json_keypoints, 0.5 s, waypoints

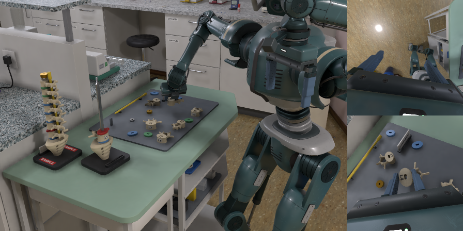R 182 -564 879, -17 -64 -75, -97 25 0, 35. L 322 334 1261, 0 0 -100, 0 -100 0, 110. Base. Camera 954 999 1639, -40 -80 -44, -89 46 -2
{"right": {"points": [201.7, -486.9, 968.1, 208.2, -571.1, 878.6, 155.5, -557.4, 878.5]}, "left": {"points": [322.3, 334.2, 1381.4, 322.3, 269.2, 1261.4, 322.3, 399.2, 1261.4]}, "base": [0.0, 0.0, 0.000]}

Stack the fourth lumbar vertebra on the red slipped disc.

{"right": {"points": [264.5, -421.3, 1076.3, 313.2, -490.2, 987.1, 263.7, -505.7, 987.1]}, "left": {"points": [322.6, 334.4, 1381.3, 322.6, 269.4, 1261.3, 322.6, 399.4, 1261.3]}, "base": [0.0, -0.1, 0.000]}
